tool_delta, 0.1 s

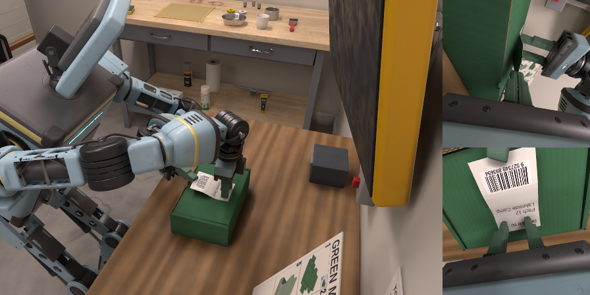R 35 715 763, -1 100 0, 28 0 96, 30. L -63 707 797, 73 13 -67, 13 -99 -4, 0. Base. Camera 803, 2 60 80, 100 -3 0

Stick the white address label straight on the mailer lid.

R500500507501501500501 L500500499500500500500 B500500500
